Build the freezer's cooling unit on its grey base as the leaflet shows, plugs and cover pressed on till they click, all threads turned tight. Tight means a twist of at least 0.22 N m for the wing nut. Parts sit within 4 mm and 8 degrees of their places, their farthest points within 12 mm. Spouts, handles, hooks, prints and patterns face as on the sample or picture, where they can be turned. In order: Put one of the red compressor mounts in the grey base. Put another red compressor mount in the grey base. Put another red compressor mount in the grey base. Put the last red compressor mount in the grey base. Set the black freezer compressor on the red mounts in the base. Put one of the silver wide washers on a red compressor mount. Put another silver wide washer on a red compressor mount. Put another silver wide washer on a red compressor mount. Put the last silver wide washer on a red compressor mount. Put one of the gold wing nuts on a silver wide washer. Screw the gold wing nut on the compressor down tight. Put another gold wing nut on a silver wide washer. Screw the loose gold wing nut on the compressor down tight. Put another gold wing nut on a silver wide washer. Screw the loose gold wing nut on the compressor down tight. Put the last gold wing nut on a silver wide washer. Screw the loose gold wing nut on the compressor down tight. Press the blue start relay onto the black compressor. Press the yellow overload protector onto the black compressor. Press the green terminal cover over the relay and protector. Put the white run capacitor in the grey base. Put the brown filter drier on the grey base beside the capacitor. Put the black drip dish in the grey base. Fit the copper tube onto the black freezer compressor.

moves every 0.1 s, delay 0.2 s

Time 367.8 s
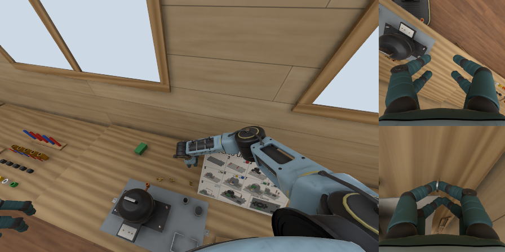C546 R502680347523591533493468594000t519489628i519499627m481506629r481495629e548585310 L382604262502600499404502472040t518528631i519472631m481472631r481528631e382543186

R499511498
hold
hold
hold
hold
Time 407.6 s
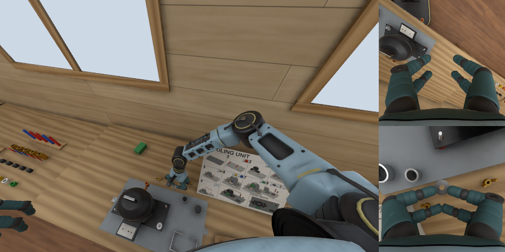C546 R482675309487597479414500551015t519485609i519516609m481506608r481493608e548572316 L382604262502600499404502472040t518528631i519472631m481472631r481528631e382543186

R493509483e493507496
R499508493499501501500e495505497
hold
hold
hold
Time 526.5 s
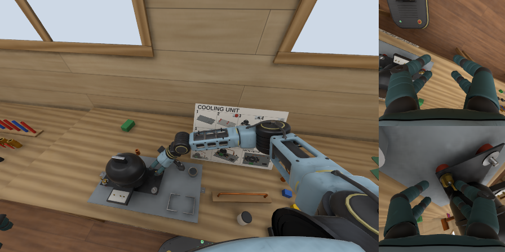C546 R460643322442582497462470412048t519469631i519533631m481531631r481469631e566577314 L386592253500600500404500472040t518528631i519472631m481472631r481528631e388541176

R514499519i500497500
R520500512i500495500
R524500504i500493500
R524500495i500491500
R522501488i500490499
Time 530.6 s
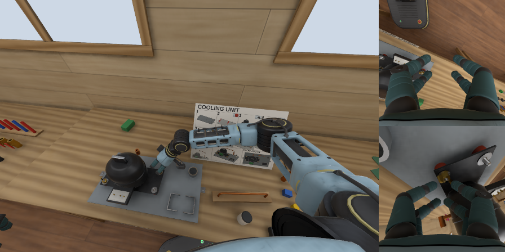C546 R461639321445584495466473410010t519490625i519516627m481506624r481495623e566576315 L386592253500600500404500472040t518528631i519472631m481472631r481528631e388541177

R503495492510469483500t500510498i500482491m500478487r500521488
R503496490512469484500t500485509i500517509m500516508r500483508
R504497491513470485500t500484507i500517507r500483507
R503498492513473488500m500516505
R503499494511479491500t500494501m500509502e482488501
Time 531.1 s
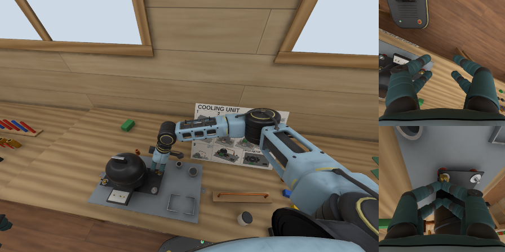C546 R463636318471595490502490400003t519489628i519508627m481509627r481492627e555569317 L386592252500600500404500472040t518528631i519472631m481472631r481528631e388541176

R502499496508486495500i500503501m500503501e488490501
R502499497505493497500t500501500r500499500
R501499498502497499500m500499500
R501499499i500499500r500501500
hold
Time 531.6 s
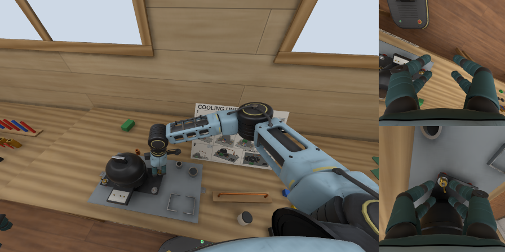C546 R464636316483598497527502404025t519480631i519521631m481521631r481479631e548564318 L387592253500600500404500472040t518528631i519472631m481472631r481528631e388541176

Rm500499500
Rt500501500i500499500m500498500r500501500
hold
Rm500499500
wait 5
R502501499501495500500
R502504498502491500500
R502508498503485501500
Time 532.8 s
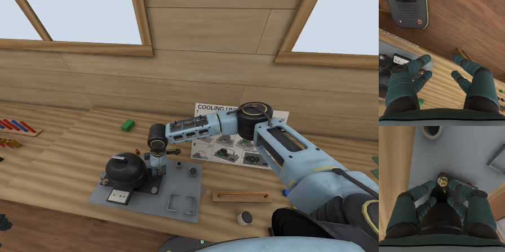C546 R464636316483598497528502404023t519481631i519519631m481519631r481481631e548564318 L387592253500600500404500472040t518528631i519472631m481472631r481528631e388541176

R502512498503483501500
R502513499502486501500
R502511499501491500500t500505500i500495500m500495500r500505500
R502507499
R501504499t500505500i500495500m500495500r500505500
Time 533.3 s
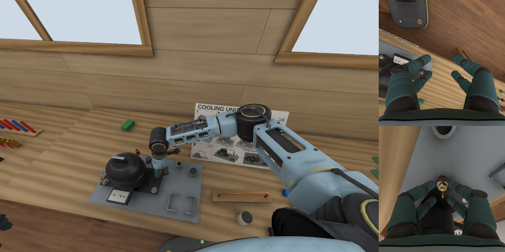C546 R464640316483598497545505411022t519481631i519519631m481519631r481481631e548565318 L387592253500600500404500472040t518528631i519472631m481472631r481528631e388541176

Rt500505500i500495500m500495500r500505500
R501501500t500505500i500495500m500495500r500505500
Rt500505500i500495500m500495500r500505500
Rt500505500i500495500m500495500r500505500
Rt500505500i500495500m500495500r500505500
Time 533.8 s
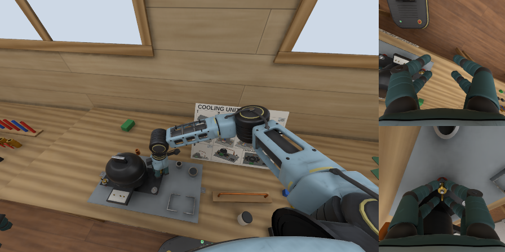C546 R464642316483599497547505412005t519490631i519511631m481511631r481489631e547566317 L387592253500600500404500472040t518528631i519472631m481472631r481528631e388541176

Rt500501500i500499500m500500499r500505500
Rt500505498i500492497m500492497r500506497
R501500499500501500500t500514493i500478488m500478488r500520489
R501500499500506500500t500522486i500466477m500466477r500531478
R501499499499512500500t500524484i500464473m500464473r500534475
R501499499498517500500i500465474m500465474r500533475
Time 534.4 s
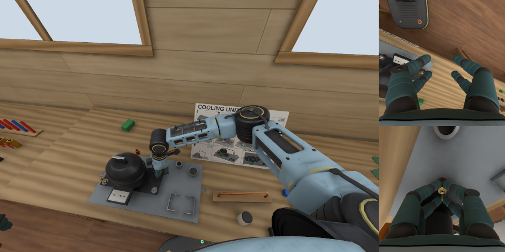C546 R464642316483599497547505412000t519493631i519508631m481508631r481493631e547566317 L387592253500600500404500472040t518528631i519472631m481472631r481528631e388541176

R501499499497519500500
R501499499497519500500
R501499499497519500500t500523486r500532476
R501499499497519500500
R501499499496519500500e500499500
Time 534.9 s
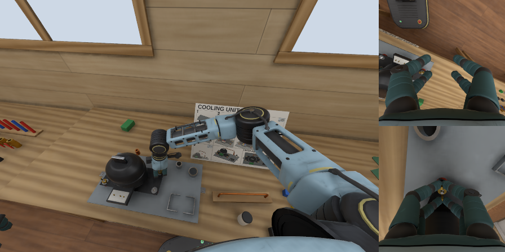C546 R464642316483598497525502403000t519493630i519507631m481508631r481494630e547567317 L387592253500600500404500472040t518528631i519472631m481472631r481528631e388541176

R501499499496519500500
R501499499496519499500
R501499499497519499500
R501499499497519500500
R501499499497519500500
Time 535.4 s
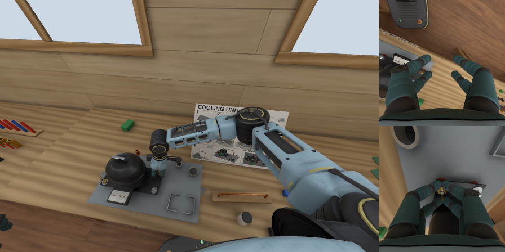C546 R464642316483599497497497400000t519493630i519506631m481508631r481495630e547568317 L386592252500600500404500472040t518528631i519472631m481472631r481528631e388541176

R501499499497518500500
R501499499497515500500i500467475r500531477
R501499499498511500500
R501499499498509500500
R501499499499508500500
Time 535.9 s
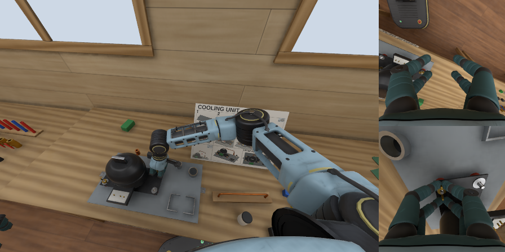C546 R464642316483598497474493404000t519492630i519506630m481509631r481495630e548569317 L386592252500600500404500472040t518528631i519472631m481472631r481528631e388541176

R501499499499507500500t500524485i500468476r500530478
R501499499499507500500
R501499499498507500500
R501499499498508500500
R501499499498508500500
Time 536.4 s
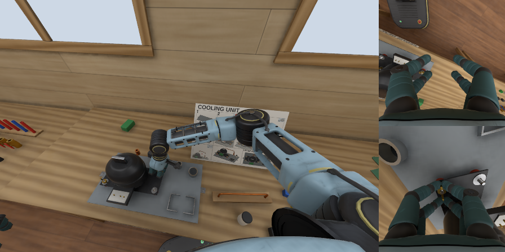C546 R464642316483598498465492407000t519492630i519506630m481509631r481496629e548569317 L386592252500600500404500472040t518528631i519472631m481472631r481528631e388541176

R501499499499508500500t500525485m500463473r500529479
R501499499499507500500
R501498499499507500500
R501498499499507500500
R501499499498508500500
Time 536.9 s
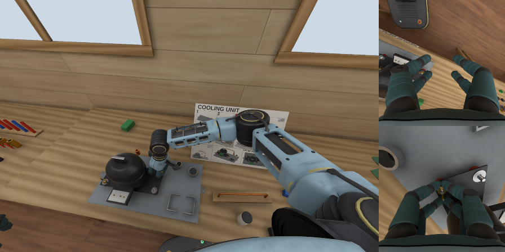C546 R464642316483598497456490411000t518492630i519505630m481510631r481496629e548570316 L386592252500600500404500472040t518528631i519472631m481472631r481528631e388541176

R501499499498508500500
R501499499498508500500i500469477r500527480
R501498499499508500500
R501498499499508499500
R501499499499508499500
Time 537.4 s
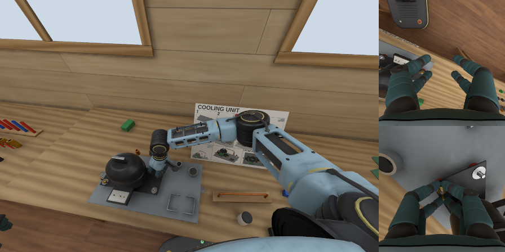C546 R464642316482598497448488415000t518491630i519505630m481510631r481497629e548570316 L386592252500600500404500472040t518528631i519472631m481472631r481528631e388541176

R501499499498508500500
R501498499498508500500
R501499499500500500500
Ri500470478m500461472r500526482
hold
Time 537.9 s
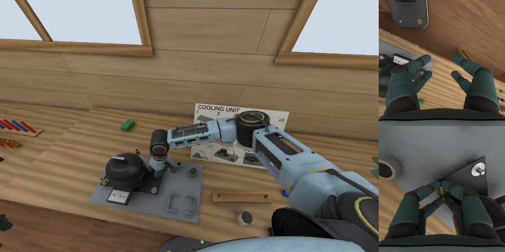C546 R464642316483598497441488420000t518491631i519505630m481510631r481497629e548571316 L386592252500600500404500472040t518528631i519472631m481472631r481528631e388541176

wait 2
Rt501523487i500471480m500465476r500525484
R501498499t500511495i500486493m500482492r500512494
Rt500499500i500501500m500501500r500499500
R501496499
R503490499t500498500i500502500m500503500r500498500
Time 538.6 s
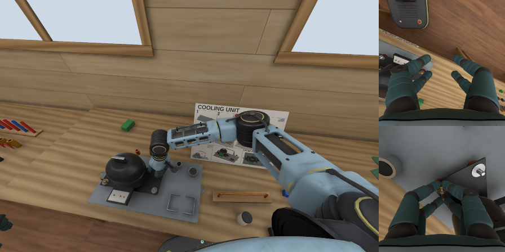C546 R464642316483598498444488418000t519491630i519506631m481510631r481496630e548570316 L386592253500600500404500472040t518528631i519472631m481472631r481528631e388541176

R508484499500502500500t500496499i500504499m500504499r500496499
R527479498499505499500t500490500i500513499m500509499r500488500
R547478496498510499500t500492501i500511500m500506500
R564477495497513498500t500496501m500504500r500491501
R573476494497515498500e568483494
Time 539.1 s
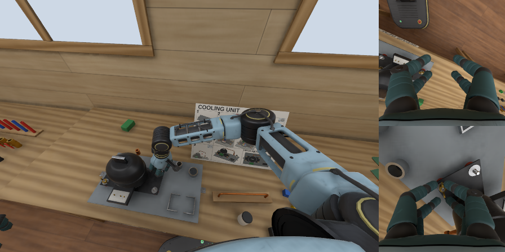C546 R471636315483599498439488421019t518481631i519516631m481518631r481486630e556567318 L387592253500600500404500472040t518528631i519472631m481472631r481528631e388541176

R576476494496515498500e571481487
R576475494496516498500
R576475494496516498500
R576475494496516498500
R577476496496515498500
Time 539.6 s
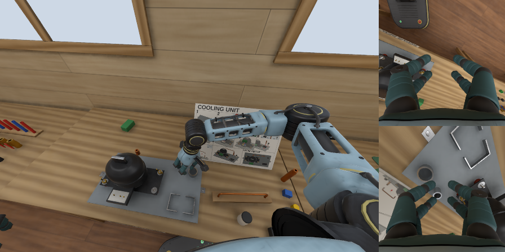C546 R501626313484599497423486438022t518481631i519519631m481519631r481482631e586560311 L386592253500600500404500472040t518528631i519472631m481472631r481528631e388541176

R577476498496515499500
R577476502496515499500
R576476505496515499500
R575476508496515498500
R575476511496515499500
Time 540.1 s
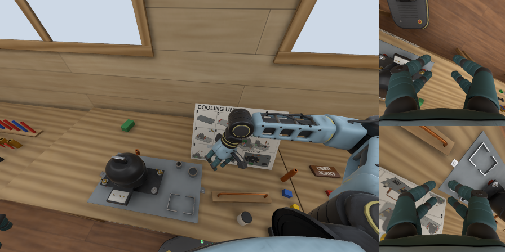C546 R533615314484599496411483457022t518481631i519519631m481519631r481482631e613554287 L386592253500600500404500472040t518528631i519472631m481472631r481528631e387541176

R575476514496515499500
R575477517496515499500e515497452
R574477520496514499500e509499464
R573478523497514500500e506501475
R572478526497514500500e502501485
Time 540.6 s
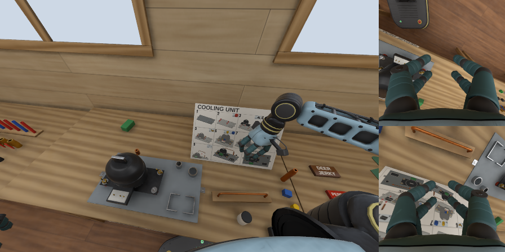C546 R565605320483598494404482478022t518481631i519519631m481519631r481482631e622551264 L386591253500600500404500472040t518528631i519472631m481472631r481528631e387541177

R572478527497514500500
R572479527497514500500
R572479528497514500500
R573484528497514500500
R573492527497514500500
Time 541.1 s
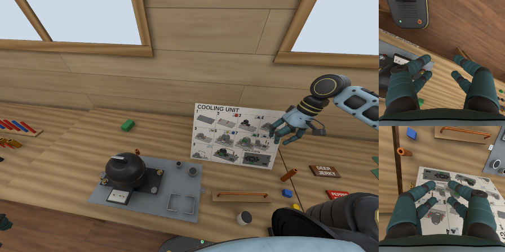C546 R592597330480598493402480497022t518481631i519519631m481519631r481482631e623551260 L386592253500600500404500472040t518528631i519472631m481472631r481528631e387541176

R569510526498514500500
R561529523498512500500
R546550517499509499500
R532564510499506499500
R518571504
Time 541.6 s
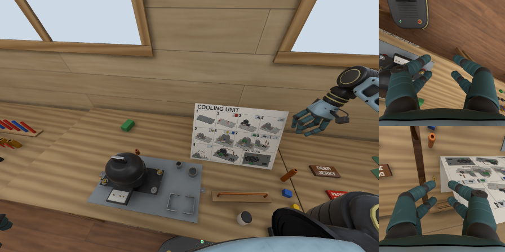C546 R621602342476597493404478518022t518481631i519519631m481519631r481482631e620551271 L386592253500600500404500472040t518528631i519472631m481472631r481528631e387541176

R509571501501502498500
R503564499
R501553499
R501538498
R501525498
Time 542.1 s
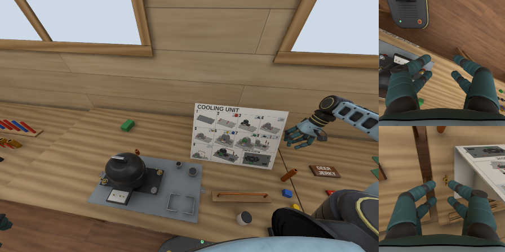C546 R626630344477597493405479521022t518481631i519519631m481519631r481482631e618555277 L386592253500600500404500472040t518528631i519472631m481472631r481528631e387541176

R501513498
R500505499
hold
hold
hold
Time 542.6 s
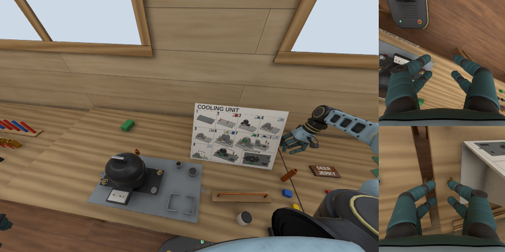C546 R626636344478597494404479521022t518481631i519519631m481519631r481482631e617556279 L386592253500600500404500472040t518528631i519472631m481472631r481528631e387541176

hold
hold
hold
hold
hold
hold
R498499499
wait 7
R495503500
R489508501
R482515503
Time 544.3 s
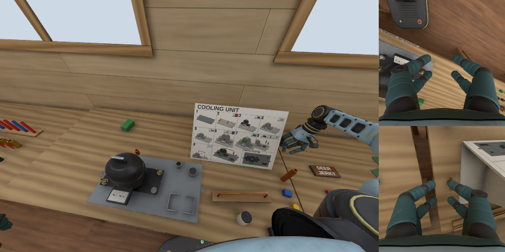C546 R626636344478597494404479521022t518481631i519519631m481519631r481482631e617556279 L386592253500600500404500472040t518528631i519472631m481472631r481528631e387541176

R478520505
R480523504
R485522503
R492519501
R496514500t500506500i500495500m500495500r500504501
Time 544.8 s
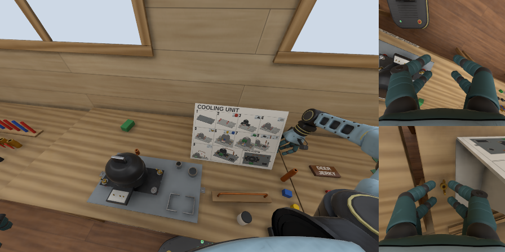C546 R619643346478597494404479521022t518481631i519519631m481519631r481482631e616557281 L386592253500600500404500472040t518528631i519472631m481472631r481528631e387541176

R499509499e497499506
Rt500506500i500495500m500495500r500504500e498499504
R500501499t500506500i500495500m500495500r500506500
R500501499t500506500i500495500m500495500r500506500
Rt500506500i500495500m500495500
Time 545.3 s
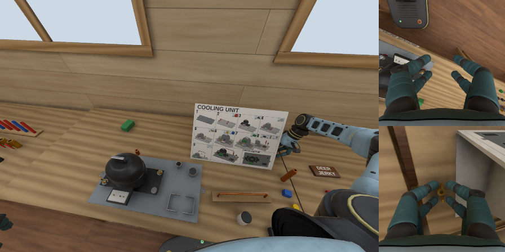C546 R617649346478597494404479521011t518487631i519514631m481515631r481485631e614559284 L386592253500600500404500472040t518528631i519472631m481472631r481528631e387541176

Rt500506500i500495500m500495500r500506500
Rt500501500i500499500m500495500r500506500
Ri500500499m500497500r500503500
Rt500507497i500490496m500491496r500509496
R500498499t500514493i500481490m500482490r500517490
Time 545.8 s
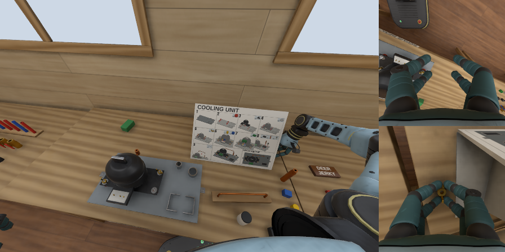C546 R617650346478597494404479521002t518493632i519511632m481509632r481491632e614559284 L386592253500600500404500472040t518528631i519472631m481472631r481528631e387541176

R503493498t500517491i500475487m500476486r500524486
R507484497r500523486
R516470496m500478487
R523456496
R520441496
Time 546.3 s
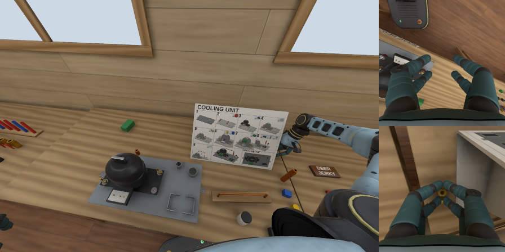C546 R618648346478597494404480521000t518495631i519509631m481507631r481493631e615559283 L386592253500600500404500472040t518528631i519472631m481472631r481528631e387541176

R511429497
R503422498500499500500
R498419498
R491420497499497500500
R482423496499495500500
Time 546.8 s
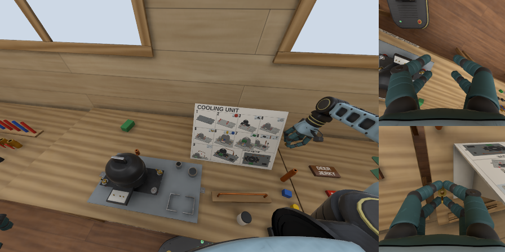C546 R624623345478597494404479521000t519495631i519509631m481507631r481493631e618553275 L386592253500600500404500472040t518528631i519472631m481472631r481528631e387541176

R466433492499490499500
R450445489500486499500
R435465485500481498500
R426482483500479499500
R421497482500477499500
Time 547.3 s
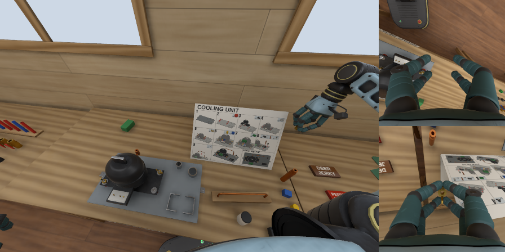C546 R612591342481598492402481509000t519495631i519509631m481507631r481493631e620550271 L386592253500600500404500472040t518528631i519472631m481472631r481528631e387541176

R420505482501477499500
R420510483501476499500
R420512484501476499500
R419512487501476499500
R418512490501476500500e480501541 Le501500500
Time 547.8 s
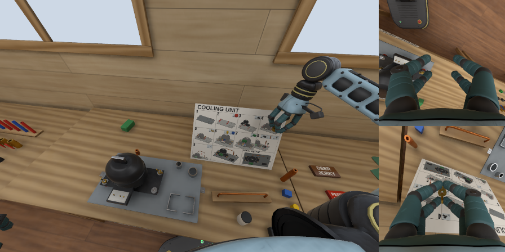C546 R580591336488599488404485476000t519495631i519509631m481507631r481493631e619551275 L386592253500600500404500472040t518528631i519472631m481472631r481528631e387541176

R418512494501475500500e473498548
R419513498502475500500
R419513502502474499500
R419514506503474500500
R419513510503474500500
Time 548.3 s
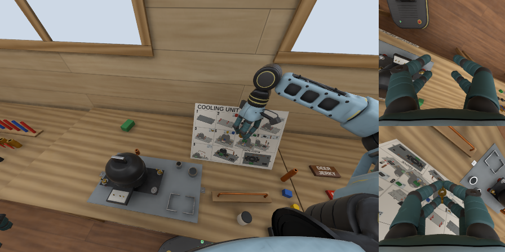C546 R546596333495599487418488444000t519495631i519509631m481507631r481493631e607550295 L386592253500600500404500472040t518528631i519472631m481472631r481528631e387540176

R420514513503474501500
R421514516503473501500e429502540
R422514519503473501500e427502533
R424513521504474501500e424502526
R428513521504475501500e425503517
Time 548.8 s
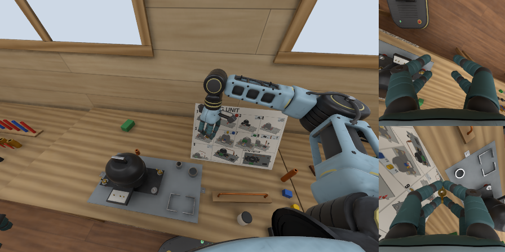C546 R513601339501599489446491416000t519495631i519509631m481507631r481493631e580551315 L386592253500600500404500472040t518528631i519472631m481472631r481528631e388540176

R437512518503478501500e433503510
R448510514503481501500
R462507509503487501500
R475504506502491502500
R487502503
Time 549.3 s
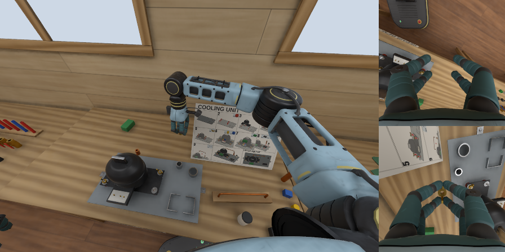C546 R486606347504600493476494403000t519495631i519509631m481507631r481493631e553552319 L387592252500600500404500472040t518528631i519472631m481472631r481528631e388540176

R495501501501498501500
hold
hold
hold
hold
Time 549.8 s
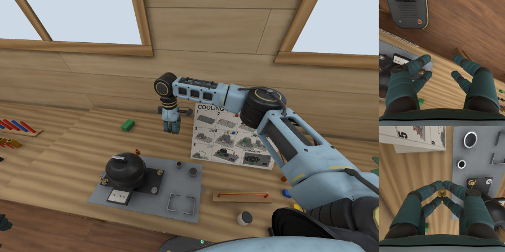C546 R481607349503600495481495402000t519495631i519509631m481507631r481493631e549553319 L387592252500600500404500472040t518528631i519472631m481472631r481528631e388540176

hold
R503500499
hold
hold
hold
hold
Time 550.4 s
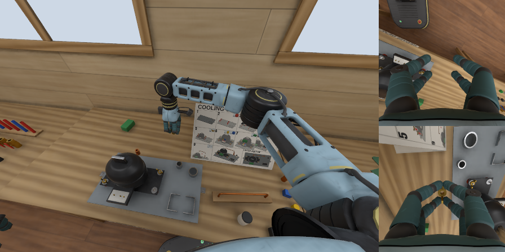C546 R481607349503600495481496402000t519495631i519509631m481507631r481493631e550553319 L386592252500600500404500472040t518528631i519472631m481472631r481528631e388540176

B497502500
B490508500
B479516499
B469525499
B460532499
R499497495 B453536500
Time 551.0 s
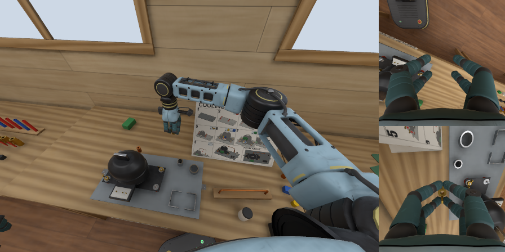C546 R481608347503600495481495402000t519495631i519509631m481507631r481493631e549552317 L386591251500600500404500471040t518528631i519472631m481472631r481528631e388540173

B449539499
B449539499
Rt500514492i500478488r500523485 B452538499
B457534499
B464528499
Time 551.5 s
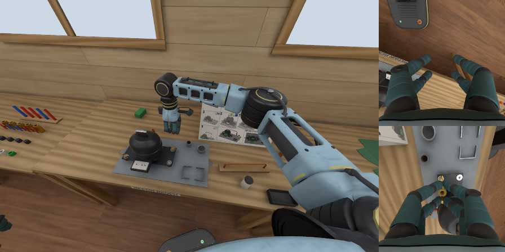C546 R481607349503600495481496402000t519495631i519509631m481507631r481493631e550553320 L387592253500600500404500472040t518528631i519472631m481472631r481528631e388540177

B474521499
B485512500
hold
hold
hold
